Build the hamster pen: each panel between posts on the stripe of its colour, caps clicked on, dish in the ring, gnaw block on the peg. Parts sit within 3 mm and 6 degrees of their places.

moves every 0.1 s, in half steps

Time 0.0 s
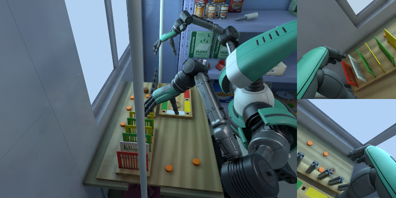C536 R523604505500600501401500511096t515488623i521606624m504606625r487607622l472604602e621588532 L512616385500600500599500490096t515512623i521394624m504394625r487393622l472396602e560603308

hold
R502494499 L502494499
R504480499e507480497 L504480499e491502505
R504464500501500502500e513458495 L504464500501500502500e487496511
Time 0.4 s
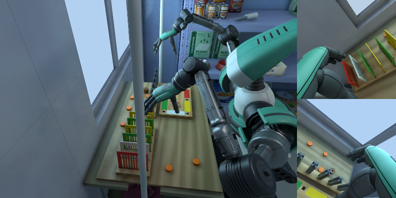C536 R523602505500600501401500511096t515488623i521606624m504606625r487607622l472604602e621587532 L512614385500600500599500490096t515512623i521394624m504394625r487393622l472396602e559603309

R506450500e514442492 L504452500e492484514
R506446500e509438490 L504446499e493478515
R502450499e507442491 L502448499e495474515
R498462501e509448495 L498462501e502474510
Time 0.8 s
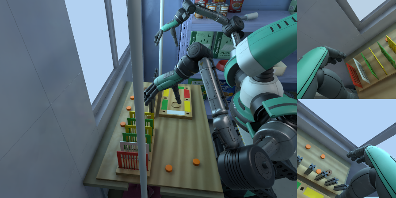C536 R524589505499600501401499511096t515488623i521606624m504606625r487607622l472604602e624574530 L513602385499600500599501490096t515512623i521394624m504394625r487393622l472396602e558599312

R498462501e507450495 L498464501e503472507
R498460501e507450495 L500460500e503472507
R500460500e506448493 L500460500e502472510
R500460500e506450493 L498462501e502472510
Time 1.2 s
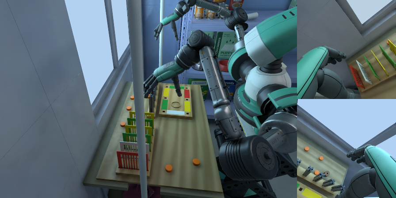C536 R524580505499600501401499511096t515488623i521606624m504606625r487607622l472604602e625562528 L513593385499600500599501490096t515512623i521394624m504394625r487393622l472396602e558592314

R498466501e505454496 L498466501e503476507
R498466501e503454497 L498466501e502478510
R498468501e503454497 L498466501e500480511
R497476499500500500500e502458499 L497476499e502486510
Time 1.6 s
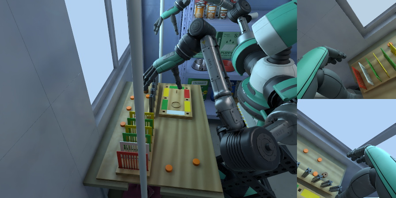C536 R523573505499600501401499511096t515488623i521606624m504606625r487607622l472604602e626552527 L512586385499600500599501490096t515512623i521394624m504394625r487393622l472396602e558587316

R497490499 L497490499499500498500e497502510
R498498501 L498500501e495508508
R498504501499500498500
R498498501 L498496501
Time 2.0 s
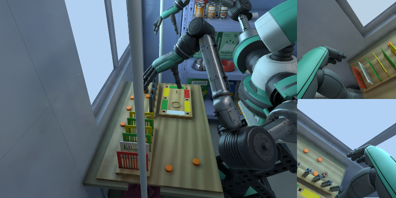C536 R523573505501600501401500511096t515488623i521606624m504606625r487607622l472604602e626549527 L512586385500600500599500490096t515512623i521394624m504394625r487393622l472396602e558588318

hold
hold
hold
Ri501500500r500487501l500497502
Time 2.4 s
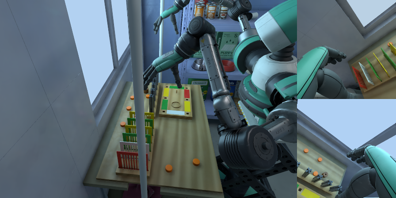C536 R523573505500600501401500511096t515488623i521606624m504606625r487606622l472604602e625549527 L512586385500600500599500490096t515512623i521394624m504394625r487393622l472396602e558588318

Ri502500500m501500500r500460494l502476507
Ri502500500m502500500r502440468l506444494
Rm502500500r503451451l507440465
Rr503477455l504464454
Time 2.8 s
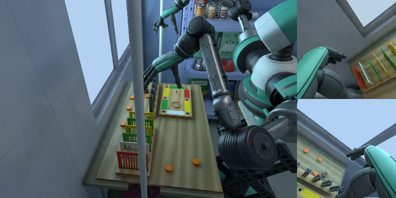C536 R523573505500600501401500511096t515488623i523606624m506606625r490541582l479540583e626549527 L512586385500600500599500490096t515512623i521394624m504394625r487393622l472396602e558588318

Rl501493468
R500498500r500500492l500501486
Rt500501500i500497501m500499500r500500497
R510512498500498500500t500506501i500490501m500493500l501500497 L512498493500498500500
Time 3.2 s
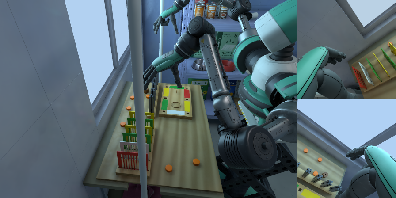C536 R523573505500600501401500511096t515488623i523605624m506606625r490540567l478539561e625549527 L512586385500600500599500490096t515512623i521394624m504394625r487393622l472396602e558588318

R526530496500492500500t500511501i500486501m500488500 L531500486500494500500e520486473
R545558496500480500500t500515501i501488500m500488500 L558500474500490500500e538470454
R562582494500468500500t500513500i501489500m500488500 L584496462500486500500e555460441
R566594492500456500500t500512500i500489500m500488500 L595498458500484500500e564460437
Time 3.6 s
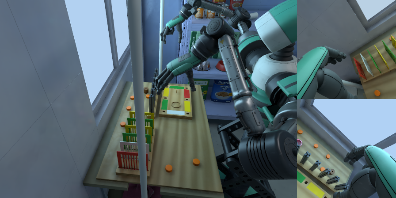C536 R534588505500600501400500493068t515505624i524586626m506590625r490540566l479539560e632563535 L526586378499600500600501498096t515512623i521394624m504394625r487393622l472396602e565583309

R561592492498448501500t500513500i500489500m500488500 L595498458500484500500e571458445
R546582491500452500500t500513500i500489500m500488500 L578502464499486498500e563466457
R529564493500466500500i500495500m500490500 L558502472499488498500e545480472
R514540497501482497500t500502500i500496500m500495500 L533500481e528490483
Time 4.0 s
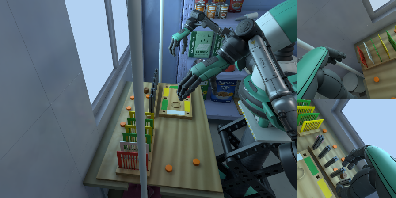C536 R542602503499600500406499465043t515518624i524575626m506576625r490540566l479539560e632597540 L540586372499600500600501508096t515512623i521394624m504394625r487393622l472396602e578576298

Rt500502500m500497500 Le511496494
R502502499t500505499i500495499m500497499r500501499 L504498499
R503500501500500500500t501518496i499490498m500491497r500500497l500500498
Rt500504500i500498500m500498500r499500500l500500499
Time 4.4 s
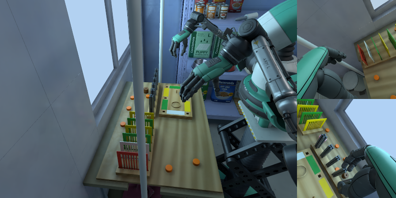C536 R543605503500600501407500462030t515525623i524569625m506571624r490540565l479539559e632600540 L542586371499600500600501508096t515512623i521394624m504394625r487393622l472396602e580575298

Rt500495501i500504501m500503501r500500501l500500501
Rl500500501
hold
R496502501497498499500
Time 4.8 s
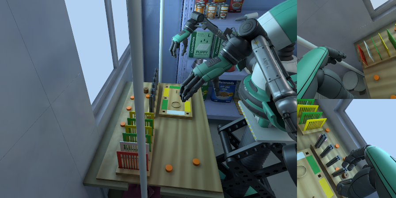C536 R543605503500600501407500462037t515521624i524573626m506573625r490540566l479539560e632600540 L542586371499600500600501508096t515512623i521394624m504394625r487393622l472396602e580575298

R493508503496496500500e493512498
R487514505494494500500e490524497
R480522503489492500500e485530495
R474528499489488498500e478532493
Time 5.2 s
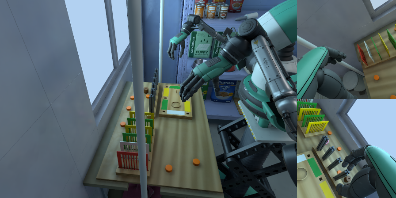C536 R539609504500600494410498457038t515521624i524573626m506574625r490540566l479539560e630604540 L542586371499600500600501508096t515512623i521394624m504394625r487393622l472396602e580576298

R469534492487484499500e469536490
R462538484487480500500e463538488
R454542475487476500500e453538483
R450544463488472502500e445534480
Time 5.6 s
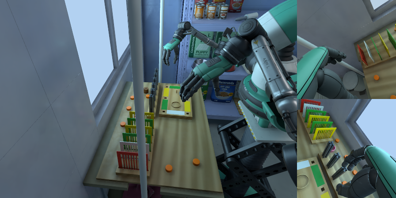C536 R531617500503599485418493444038t515521624i524573626m506574625r490540566l479539560e621612537 L542586371499600500600501508096t515512623i521394624m504394625r487393622l472396602e580576298

R447544450491468504500e440528478
R446544437493466505500e433522474
R446540426496464506500e429512471
R448536419500462504500e426502468
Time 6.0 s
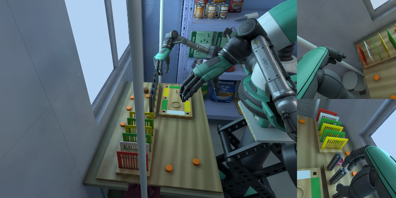C536 R520626489504598481433489427038t515521624i524573626m506574625r490540566l479539560e606617531 L542586371499600500600501508096t515512623i521394624m504394625r487393622l472396602e580576298

R452530418505462507500e427492466
R457528420507464508500e432486466
R461524425509466507500e436480466
R466520434512470508500e443476468 L500500500
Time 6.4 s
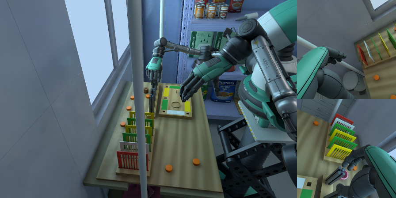C536 R510633472505599487456491411038t515521624i524573626m506574625r490540566l479539560e590614524 L542586371499600500600501508096t515512623i521394624m504394625r487393622l472396602e580576298

R472514444512474508500e453474471
R477510455512478508500e460474474
R483508466511482507500e468476478
R487506477510486505500e477480483
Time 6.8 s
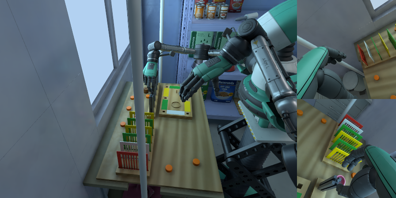C536 R504636462501600498473498404038t515521624i524573626m506574625r490540566l479539560e581608518 L542586371499600500600501508096t515512623i521394624m504394625r487393622l472396602e579576298

R492502486508490503500e485486489
R495502493e493494494
R499498498501498502500
hold
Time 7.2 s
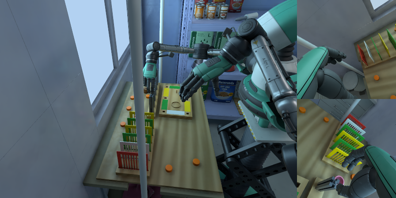C536 R503636461500600500477500403038t515521624i524573626m506574625r490540566l479539560e579606516 L542586371499600500600501508096t515512623i521394624m504394625r487393622l472396602e580575298

hold
R500500500
R498508501
R498524507500502500500
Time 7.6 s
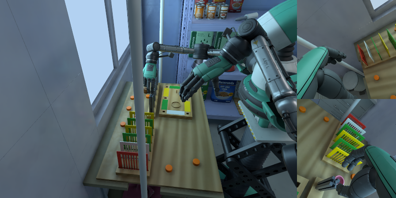C536 R503637461500600500477500403038t515521624i524573626m506574625r490540566l479539560e579606516 L542586371499600500600501508096t515512623i521394624m504394625r487393622l472396602e580576298

R498542511498504501500
R498554511
R498554507
R499548503
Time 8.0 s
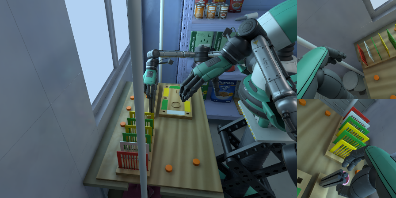C536 R502647463500600500475499403038t515521624i524573626m506574625r490540566l479539560e581611517 L542586371499600500600501508096t515512623i521394624m504394625r487393622l472396602e580576298

R499538498
R501518497
R502504499
hold
hold
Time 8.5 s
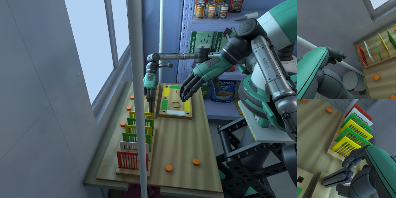C536 R503652463500600500475500403038t515521624i524573626m506574625r490540566l479539560e582613516 L542586371499600500600501508096t515512623i521394624m504394625r487393622l472396602e580576298

hold
Rt500502500i500498500m500499500
Rt500506500i500494500m500496500
Rt500505500
Rt500504500i500494500m500495500
Rt500504500i500494500m500496500
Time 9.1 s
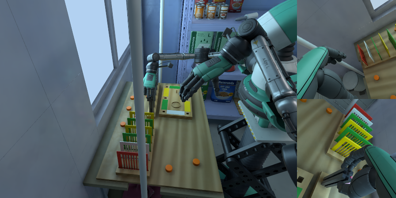C536 R503652463500600500475500403027t515526624i524567626m506569625r490540566l479539560e582613516 L542586371499600500600501508096t515512623i521394624m504394625r487393622l472396602e580576298

Ri500494500m500496500
Rt500504500i500494500m500496500
Rt500499500i500499499m500496500
Rm500495500
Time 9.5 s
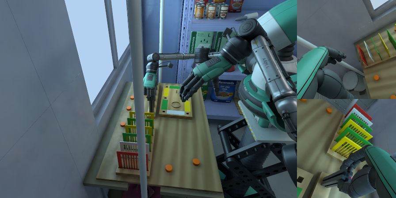C536 R502652463500600500475500403022t515527625i524563626m506565625r490540566l479539560e582613516 L542586371499600500600501508096t515512623i521394624m504394625r487393622l472396602e580576298

Rt500503499i500496499m501500500
Rt501511498i499493499m500499499r500500499l500500499
Rt501518496i499491498m500496498r500500497l500500497
Rt502519495i498490497m499493497l501500497
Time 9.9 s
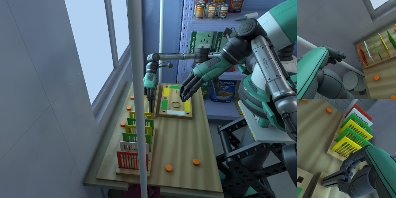C536 R502652463500600500475500403020t515528624i524562626m506564625r490540566l479539559e582613516 L542586371499600500600501508096t515512623i521394624m504394625r487393622l472396602e580576298

R500488500i498489497r500500497
R500476500t502516496r500500497l501501498
R508466499t502512497i499491497m500495498l500500498
R518464497t502513496i499490497r500500497l500500498
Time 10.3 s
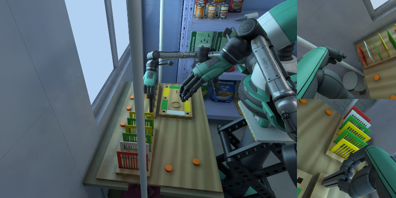C536 R503648463500600500475500403019t514528625i524562626m506563625r491540561l479540555e582611517 L542586371499600500600501508096t515512623i521394624m504394625r487393622l472396602e580576298

R548466497500498500500t502516496i498490497m500494498r500500497l500500498e525484531
R583472499501496497500t503518495i498489497l500501498
R606480498501496497500i498489496m500493497r499501498l500501498
R616484497499494498500l500501498
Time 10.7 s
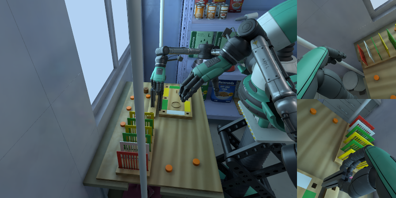C536 R519642462500600500477500403019t515529624i524561626m506563625r490540558l479540553e591609526 L542586371500600500600500508096t515512623i521394624m504394625r487393622l472396602e579576298

R620490495499494498500r500501498
R619494493499494498500
R617500494499494498500e581470540
R611508494499494498500m499494498r499502499l500501499e579464534
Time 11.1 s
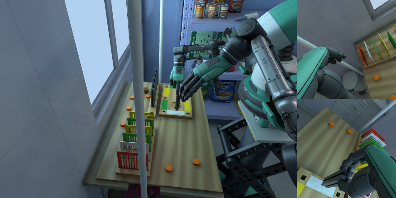C536 R541641460500600500481500402019t515528624i525561626m507563625r490541557l478541551e608605536 L542586371500600500600500508096t515512623i521394624m504394625r487393622l472396602e580576298

R584516496
R552522497
R523514498499498498500t503516496
R506506498t503513496i498491497m500496498
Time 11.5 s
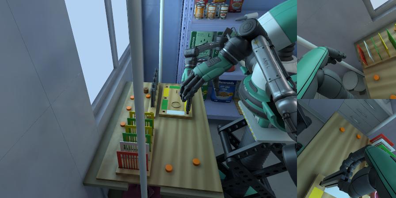C536 R557644459501600500484500401019t515528625i525561626m506563625r490543556l478542551e618601539 L542586371499600500600501508096t515512623i521394624m504394625r487393622l472396602e580576298

hold
hold
Rm500497499
R500502500502504499500
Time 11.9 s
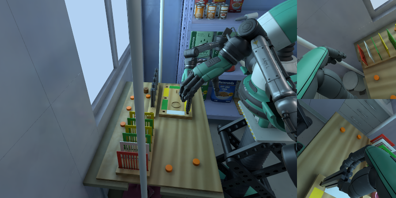C536 R557644459501600500484500401019t515528624i524561626m506563625r490543556l478542551e618601539 L542586371499600500600501508096t515512623i521394624m504394625r487393622l472396602e580576298

R500508500501506497500
R502510499501508497500
R502510499
R500510500
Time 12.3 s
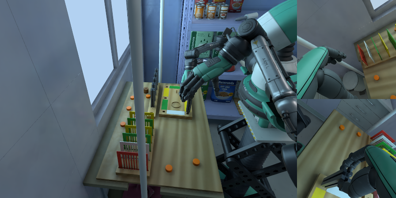C536 R557646459503600501479502402019t515528624i524562626m506563625r490543556l478542551e618601539 L542586371499600500600501508096t515512623i521394624m504394625r487393622l472396602e580576298

R500512500
R500514500t502514497i498490497m500496499
R501516502t502515496i498489496m500495498
R499498503t502518495i498488496m500494498
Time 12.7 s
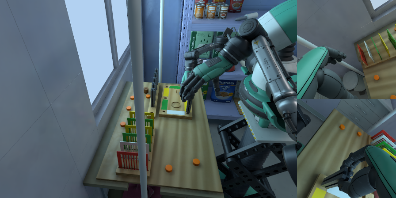C536 R557648458502600501479501402019t515528624i524562626m506563625r490543556l478542551e618601539 L542586371499600500600501508096t515512623i521394624m504394625r487393622l472396602e580576298

hold
hold
hold
hold
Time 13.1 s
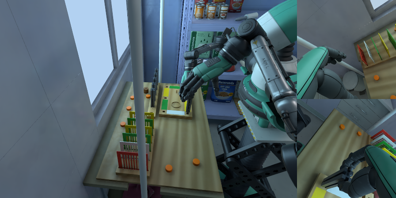C536 R557647459503600501479502402019t515528624i524561626m507563625r490543556l478542551e618601539 L542586371500600500600500508096t515512623i521394624m504394625r487393622l472396602e579576298

hold
R500492500
R500488500
hold
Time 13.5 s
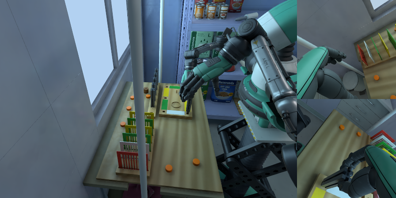C536 R557646459503600501479502402019t515528624i524561626m507563625r490543556l478542551e618601539 L542586371499600500600501508096t515512623i521394624m504394625r487393622l472396602e580576298

R502496499
hold
hold
R500500500
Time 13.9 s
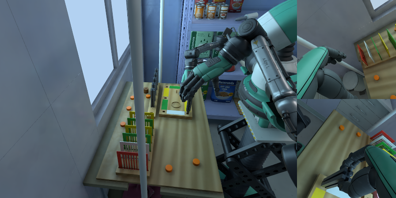C536 R557646458502600501479502402019t515528624i524561626m507563625r490543556l478542551e618601539 L542586371499600500600501508096t515512623i521394624m504394625r487393622l472396602e580576298

R498504501496500501500
R499508503494502502500
R501510502
R502510499498500501500
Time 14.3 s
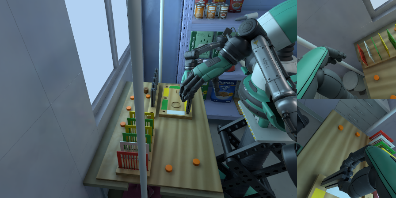C536 R557647459501600499478499402019t515528624i524561626m507563625r490543556l478542551e620601539 L542586371499600500600501508096t515512623i521394624m504394625r487393622l472396602e580576298

R502510499
R500508500
R500506500
Rt504518495i498487496
hold
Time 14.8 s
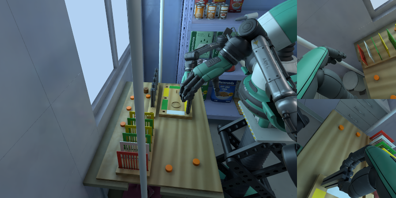C536 R557649459501600498479498402019t515528624i525561626m507563625r490543556l478542551e620601539 L542586371499600500600501508096t515512623i521394624m504394625r487393622l472396602e580576298

hold
R500504500
R498508501
R498514501
R500516500
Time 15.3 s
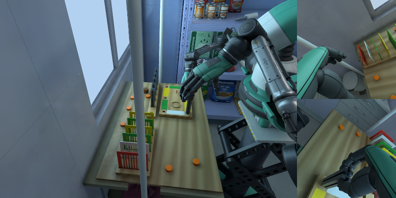C536 R557650459501600498479498402018t516528624i525561626m507562625r490543556l478542551e620601539 L542586371499600500600501508096t515512623i521394624m504394625r487393622l472396602e580576298

R501516502
R501518502
R501518502500500500500
R500518500
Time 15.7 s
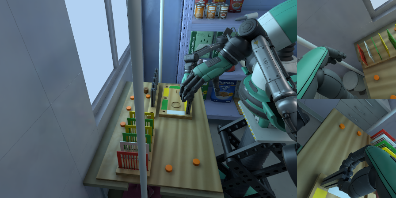C536 R557652459501600498479498402018t516528624i525561626m507562625r490543556l478542551e620602539 L542586371499600500600501508096t515512623i521394624m504394625r487393622l472396602e580576298

R500518500
R501520502t503518495m499496498
R501524502
hold
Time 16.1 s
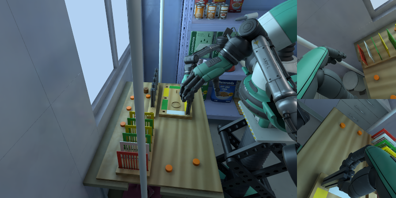C536 R557654459501600498479498402018t516528624i525561626m506562624r490543556l478542551e620602539 L542586371499600500600501508096t515512623i521394624m504394625r487393622l472396602e580576298

R500514500
hold
hold
R501504502t502512497i498491497m500498500
R501496502t500503499i499498499m500499500
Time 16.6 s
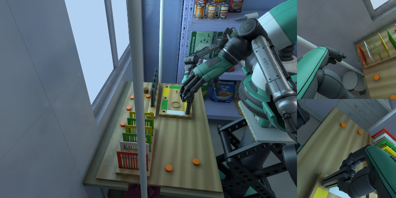C536 R557654459501600498479498402019t516528624i525561626m506563624r490543556l478542550e620602539 L542586371499600500600501508096t515512623i521394624m504394625r487393622l472396602e580576298

Rt500499500i500501500m500501500
R500498500t500499500i500501500
Rt500498500i500502500m500502500
Rt500498500i500502500m500503500
